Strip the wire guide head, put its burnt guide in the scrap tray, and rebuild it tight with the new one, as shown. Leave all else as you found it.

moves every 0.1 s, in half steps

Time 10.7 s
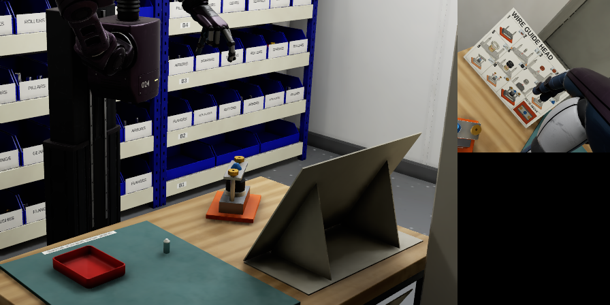C518 R494588706500600500581500442081t513489603i520589604m505590605r491533556l482533550e414556691

R501542503e499544497
R499552502e499550496
R501550503e499548497
R501548503e498546499
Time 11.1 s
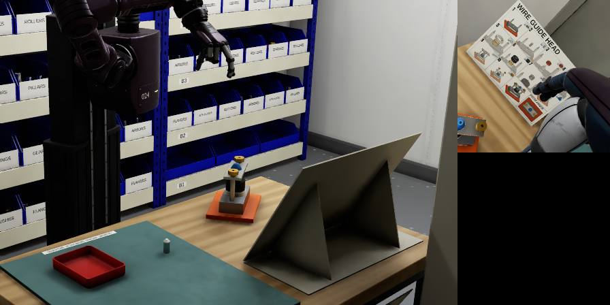C518 R494598706500600500581500442081t513489603i520589604m505590605r491533556l482533550e414566690

R501544504e498546499
R499544504e498546499
R499544502e499546497
R501540503e499542497
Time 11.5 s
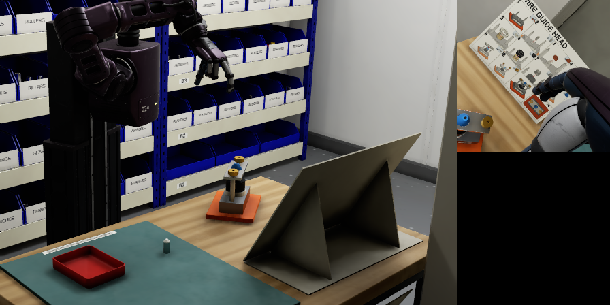C518 R494608706500600500581500442081t513489603i520589604m505590605r491533556l482533550e414575690

R501538503e500542500
R501540503e498544499
R499544502e498546499
R499542502e498544499
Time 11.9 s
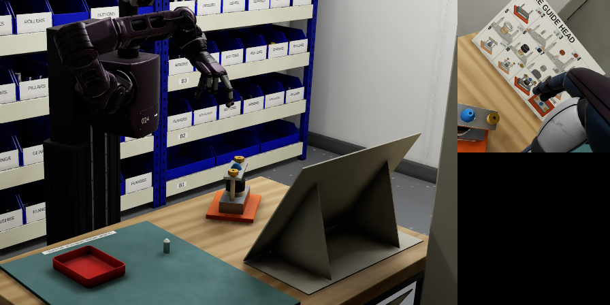C518 R494617706500600500581500442081t513489603i520589604m505590605r491533556l482533550e414584690

R501540503e498544499
R501540503e500544500
R501544503e498546499
R501546503e498546499
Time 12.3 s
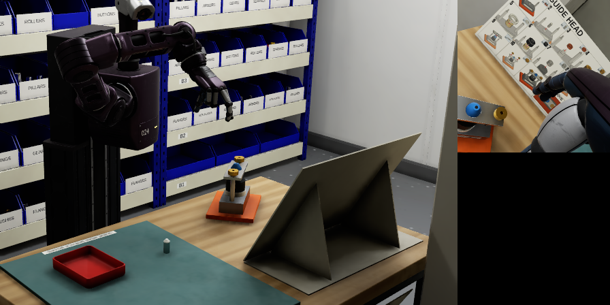C518 R494626706500600500581500442081t513489603i520589604m505590605r491533556l482533550e414593690

R499542502e498546499
R499544502e499546497
R501540503e499542497
R501538503e500540500
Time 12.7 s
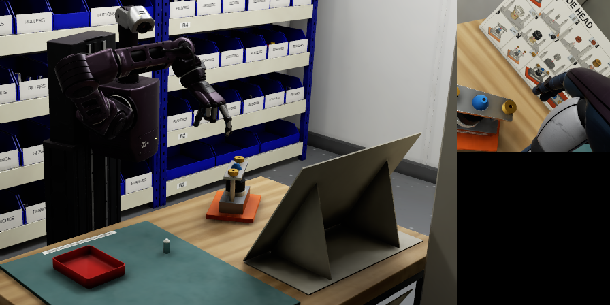C518 R494635706500600500581500442081t513489603i520589604m505590605r491533556l482533550e414602690

R501530503e499538502
R499520502e499532504
R499510502
hold
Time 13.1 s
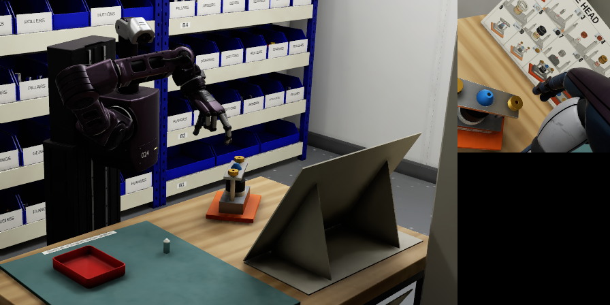C518 R494639706500600500581500442081t513489603i520589604m505590605r491533556l482533550e414608691

R501500503
hold
hold
R513510494500522500500t500509501i500488501m500491500e513482511
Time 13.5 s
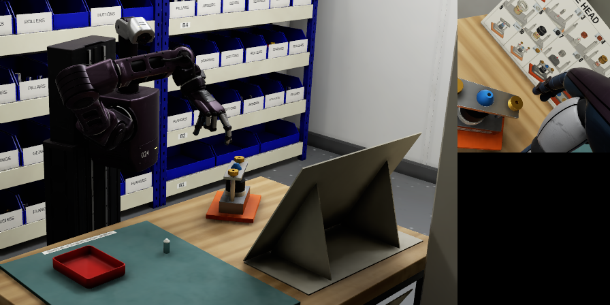C518 R494639706500600500581500441081t513490603i520588604m505589605r491533556l482533550e414608691

R526518485500544500500t500512501i500485501m500488500e531462527
R536524480500560500500t500513501i500487500m500488500e548450539
R539528477500566500500t500512500i500489500m500488500e561452546
R537528477498568499500t500510500i500495500m500489500e569452552
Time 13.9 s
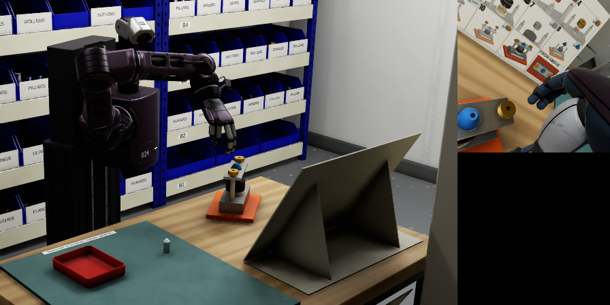C518 R502645701500600501548501412053t513506605i520570605m505573605r491533556l482533550e424598698

R535526478498566499500t500505500i500496500m500495500e572458556
R529522482498558499500t500501500i500499500e568468550
R524518485498544499500t500511499i500493499m500495499r500500499l500500499e556482540
R515510492498524499500t500502500i500499500m500498500r500501500l501500500e534492524
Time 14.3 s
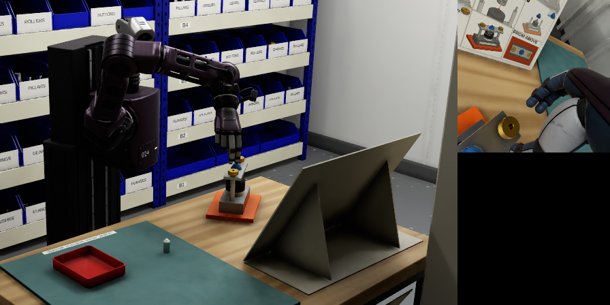C518 R508649697500600500512500401040t513514604i520565605m505567605r491533555l482533550e437592709

R504502499500508500500t501512499i500494500m500493499r500500499l500500499
Rt500496500i500503500m500501500r500500501l500500501
hold
hold
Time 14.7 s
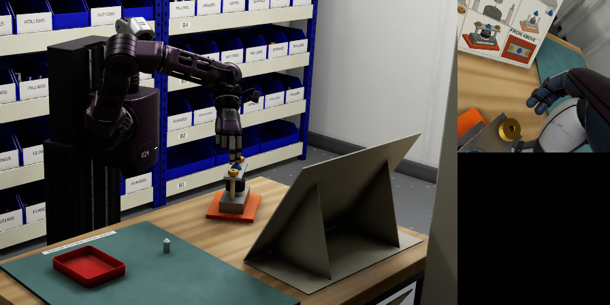C518 R508649697500600500511500401042t513513604i520567605m505567605r492533556l482533550e439592710

R502524501t500504500i500495500m500496500
R503546497t500505500i500495500r500500499
R503548497t500505500i500495500
R502534501t500504500i500496500m500496500
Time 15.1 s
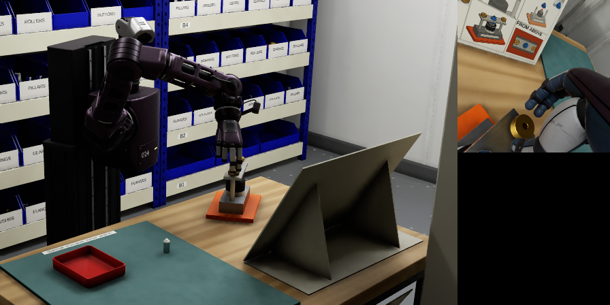C518 R508657696500600500511500401033t513517604i520562605m505562605r492533555l482533551e441594708

R499516504t500504500i500496500m500496500
R499506504t500504500i500496500m500496500
Rt500504500i500496500m500496500
Rt500504500i500496500m500496500
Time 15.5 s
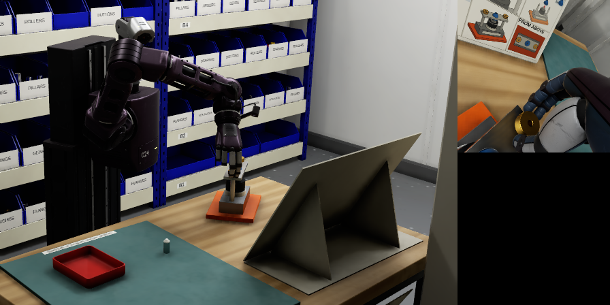C518 R508659696500600500511500401024t513521605i520557605m505557605r492533555l482533551e441594707

Rt500504500i500496500m500496500
Rt500499500i500496500m500496500
Ri500501500m500496500
Rt500507498i500498499m500499499l500500499
R501500504500498500500t501515496i499495498m500497498r500500498l500500498
R501500504500486500500t501520494i499491498m500494497l501500498
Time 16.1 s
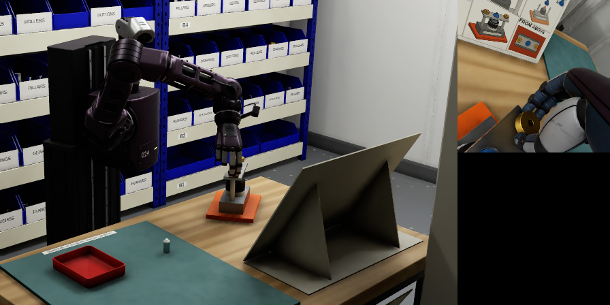C518 R508659696500600500513500401019t513523604i520555605m505555605r492533554l482533549e441594707

R499498502500470500500m500492497r500500497l501500498
R500498500500438500500i499491498l501501498e449530449
R501500503500408500500r500500498l501500498e429566415
R501500503501394498500r500500498l500500498e425600401
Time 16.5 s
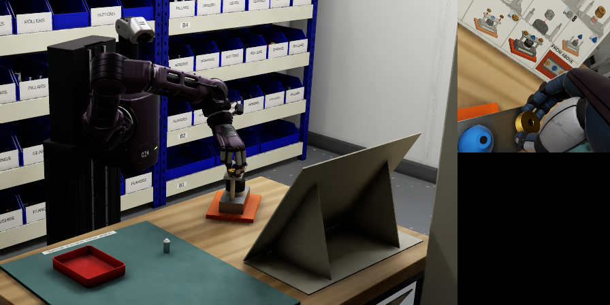C518 R508659696500600500559500419018t513524604i520555605m505555605r492533552l483533547e432601697

R501500503501390498500t502519494i498490497m500491497r500500498l500500498e432610412
R501500503500392500500t502520493r500500498l500500498e448600436
R501500503500390500500t502522492i498489496m499490496r500500498e465590454
R501500504500390500500t503525491i498487496m499489495r500501498l500501498
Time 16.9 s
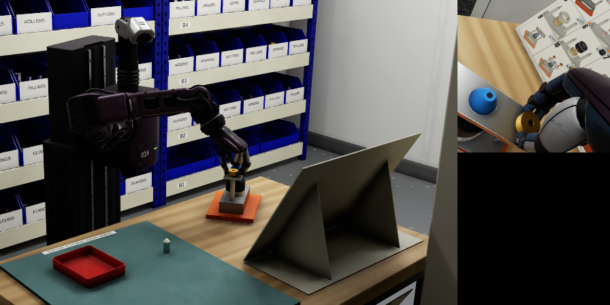C518 R508659696500600500599500484018t513524604i520554605m505554605r492533549l482533545e422621683

R501498503500388500500i498488496
R499498502500390500500t503525490
R501500503500390500500r500501499l500501499e539514496
R501500504498388499500
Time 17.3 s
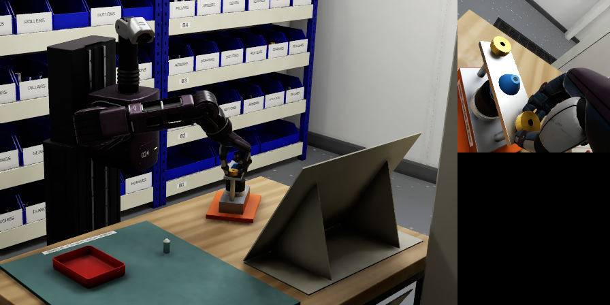C518 R508659696499600500581501559018t514524604i519555605m504554604r492535548l482535543e425628681

R501498504501396498500e567500508
R501498504501432498500
Rt501524490i499487495r499501499
hold
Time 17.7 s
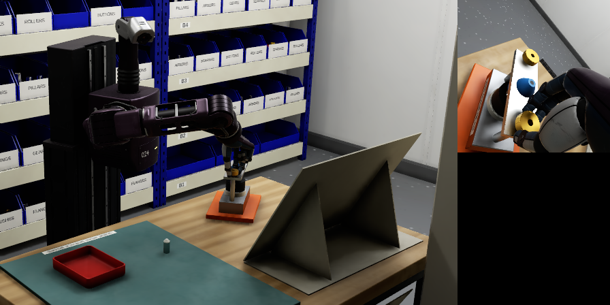C518 R509659696501600501552499586017t514524604i520554605m504553604r491535547l482535543e435629682

hold
Rt500513496i499494498m500495498
R499498504499504502500t501500500i499500500m500499500r501500500
R499498504499514502500t501498500i499503500m500502500
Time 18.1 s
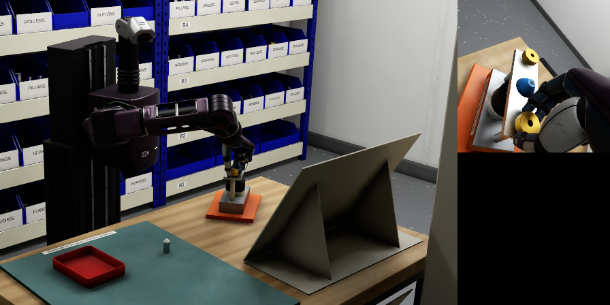C518 R509659696500600500553500585020t514522604i520555605m504554605r492536547l482535543e435628682

R499498504500530500500t501497500i500505500m500504500
R497500501498564499500t500496500i500506500m500506500r500499501l500500501e449492496
R497500501498596499500i500503500r500499503l501498503
R497498503500610500500t499498500r500499506l500498504
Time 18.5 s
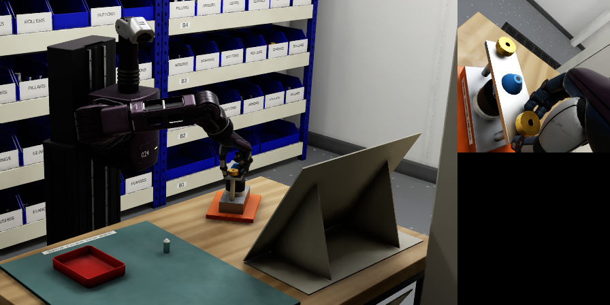C518 R508659696499600499588501548030t514518604i520560605m504560605r492534549l482534545e426627681

R499498504501614498500m501501500e455474508
R501498503501614498500t499500500r500499503
R501498504500612500500r500499502l500500501e504468514
R501500503500616500500r499500503l501500503
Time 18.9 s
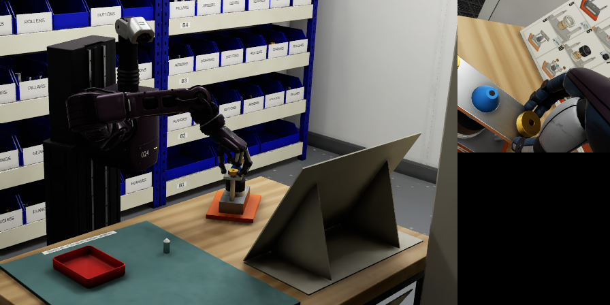C518 R508659697499600500595501469030t513517604i520560605m505560605r492533554l482533547e421621683

R502500501500616500500e546438534
R502498501498614499500e559422549
R501498503497616501500t500501500l500500501e574404575
R501500503499616502500e582404595
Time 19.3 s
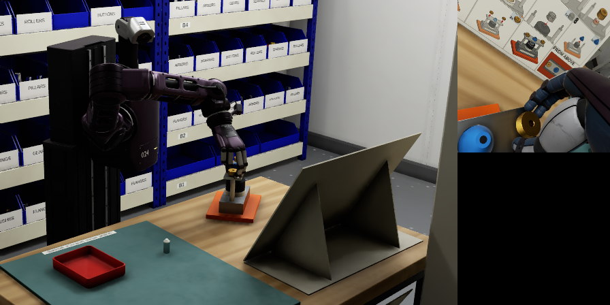C518 R508659696500600501542500409030t512518604i520560605m505560605r491534556l482533550e432606693

R499498502499610502500e581416605
R499496502498570499500
hold
hold
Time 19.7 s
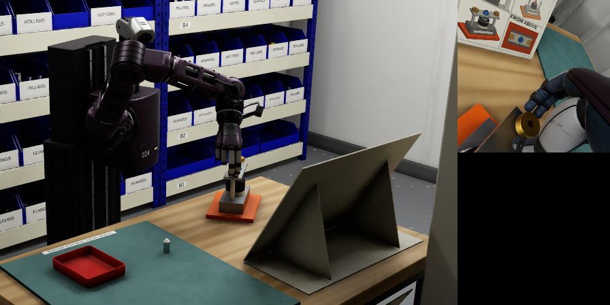C518 R508658696501600500502500400030t512518604i520560605m505560605r491534556l482533550e443595707

R497500501499500502500
hold
Rt500505500i500497500m500496500
hold
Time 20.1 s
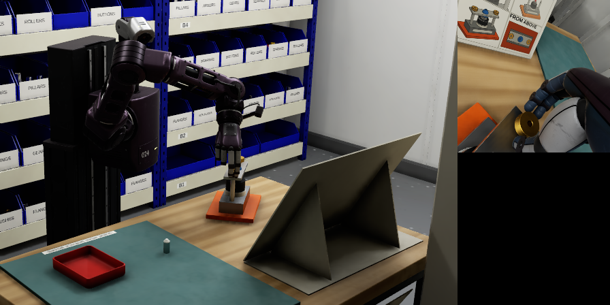C518 R508658696500600500502500400026t512520604i520559605m505558605r491534556l482533550e443595707

R499500502500498500500t500505500i500497500m500496500
R499500502500496500500t500499500i500497500m500496500
R499500502500494500500t500499500i500497501m500496501
R501500503500486500500i500497501m500500501
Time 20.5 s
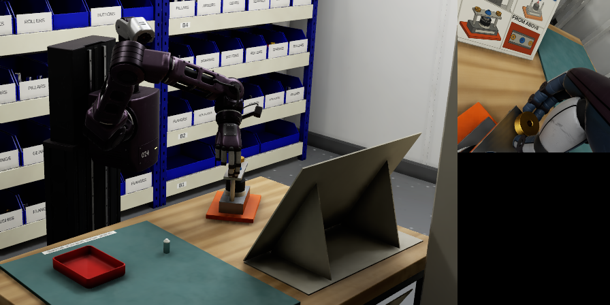C518 R508659696500600500506500400023t513520605i520556606m505555606r491534556l482533550e443595707

R501500503500472500500i500495500m500501500e478500489
R501500503500440500500t500505499i500498499m500497499
R501500504502406501500t501511498i499495498m500494498r500500498l500500499e427548429
R499500504502388501500t500509498i499496498l500500498e417590403
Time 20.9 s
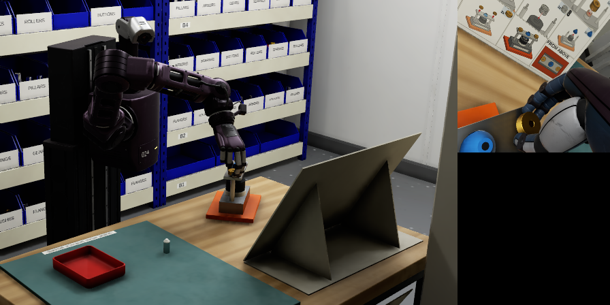C518 R509659696499600501554501416020t513522604i520555605m505555606r491534555l482533549e434599699

R499498502501386498500t500508498i499495499m500494498r500500497e426612406
R499498502499388497500t500509498i499494499m500493498l501500498e440610427
R499498504500388500500t499510497i499494498r500500498l501501498
R499500504500386500500t500512497i499493498m500493497r500500498
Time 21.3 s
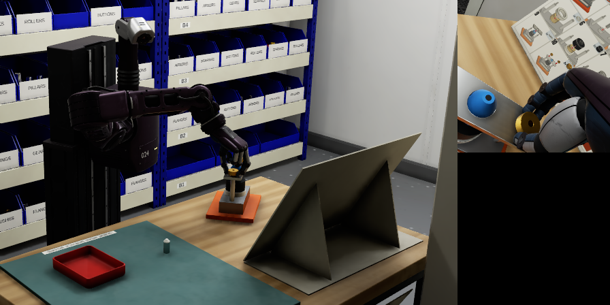C518 R509659696499600500598501480019t513522604i519554605m505554606r491534552l482534547e422620684

R499500502500386500500
R499498502500386500500t500514496m499492497r500500498l500500498
R499498502500386500500t500515496i499492498m499491497r500500498e540518494
R499498504500384500500
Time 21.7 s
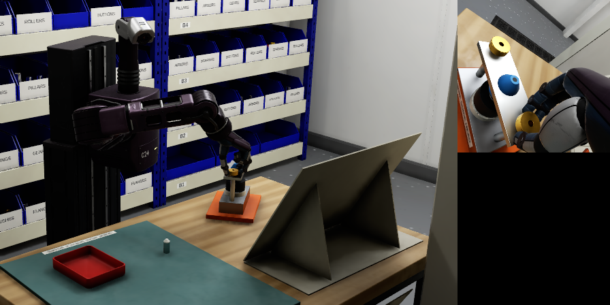C518 R508658696500600499582501558018t514523604i520555606m505554605r491534550l482534545e425627681

R499498504501390498500i499491497r500501498l500501498e571502507
R501498504502430501500
R501498504500472500500t498514495r500501498
hold
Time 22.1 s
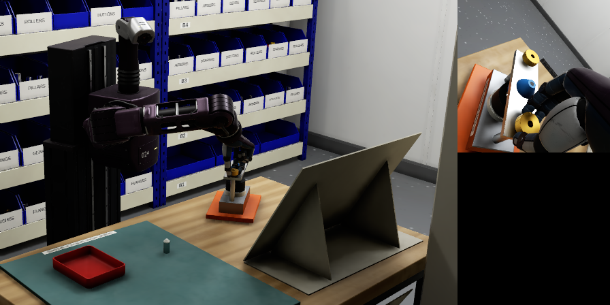C518 R509658696500600500552500586018t514522604i520553605m504553605r492535548l482535543e435628682

Rt497513496i499494498m501494497r500501499
R499498502t498511498i499496499m501495498
Rr500501499
hold
R497498501t499511497
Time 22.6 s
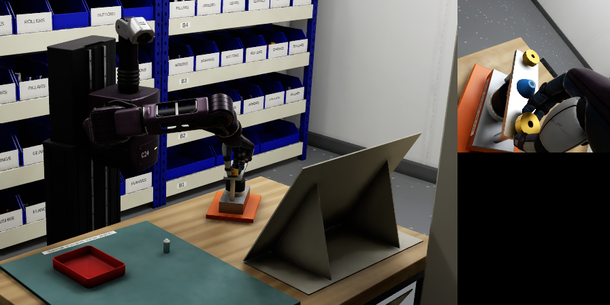C518 R508658696500600500552500586019t513522605i520554605m506554606r492536547l482535543e435628682

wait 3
Rt499505499i500497500m500496499
R499498502500504500500t500500501i500499500m500499500
R499498502500514500500t500498500i500502500m500502500
R499498502500530500500t500496500i500504500m500504500
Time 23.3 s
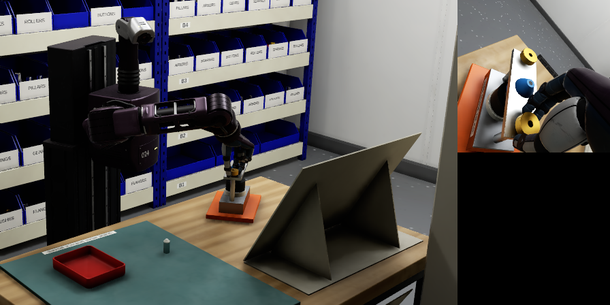C518 R508658696500600500558500582023t513520605i520556606m506556606r492536547l482535543e434628682

R497498501500564500500t500495499i500506499m500507499r500500501l500500501e451492496
R497498501500594500500t500497499r500497503l501498502
R499498504500610500500t500499500m500503500r500498505l500498504
R501498504500614500500t500501500i500501500r500499503l500499503
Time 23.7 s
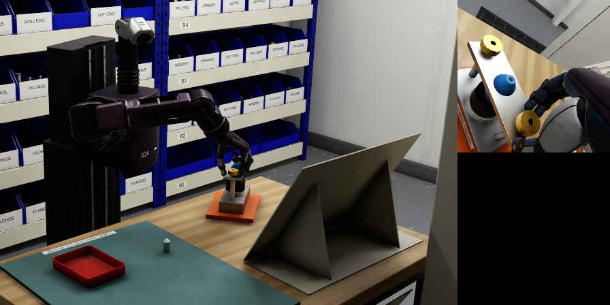C518 R508658696499600500596501529032t513517604i520561605m506562606r492534551l482533546e423626681

R501498503500612500500m500499500r500500502l500500502
R501498503498614499500r500500502l501500501e500468513
R501498503499616497500l500500501
R501498503499616497500r500500502l500500501
